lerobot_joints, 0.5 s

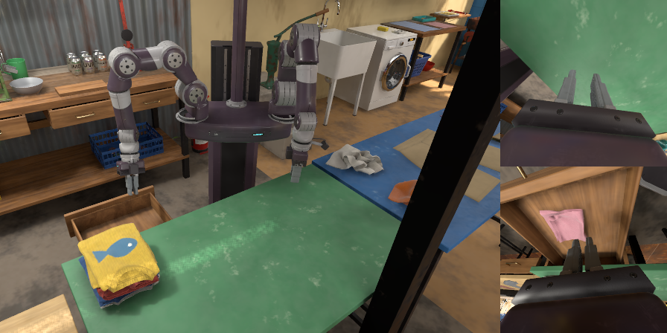R joints 67 28 52 103 -63 -22 -33, 240 -423 836, 36 2 -93, -44 88 -15, 12. L joints 1 5 40 112 5 24 -104, 349 185 973, -1 -3 -100, 99 -15 0, 30. Torso joints 761. Base. Camera 1399 -143 1709, -83 13 -55, 11 99 6
{"right_j1.pos": 67.3, "right_j2.pos": 28.0, "right_j3.pos": 52.2, "right_j4.pos": 102.9, "right_j5.pos": -62.9, "right_j6.pos": -22.3, "right_j7.pos": -33.0, "right_grip.pos": 12, "left_j1.pos": 0.8, "left_j2.pos": 4.8, "left_j3.pos": 39.8, "left_j4.pos": 111.8, "left_j5.pos": 4.6, "left_j6.pos": 24.0, "left_j7.pos": -103.7, "left_grip.pos": 32, "t1.pos": 760.8, "forward.pos": 0.0, "left.pos": 0.0, "turn_left.pos": 0.0}

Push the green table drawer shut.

{"right_j1.pos": 93.8, "right_j2.pos": 47.5, "right_j3.pos": 28.5, "right_j4.pos": 108.9, "right_j5.pos": -105.7, "right_j6.pos": -25.3, "right_j7.pos": -18.1, "right_grip.pos": 5, "left_j1.pos": 0.7, "left_j2.pos": 4.7, "left_j3.pos": 39.8, "left_j4.pos": 111.8, "left_j5.pos": 4.5, "left_j6.pos": 23.9, "left_j7.pos": -103.6, "left_grip.pos": 32, "t1.pos": 760.7, "forward.pos": 0.0, "left.pos": 0.0, "turn_left.pos": 0.0}
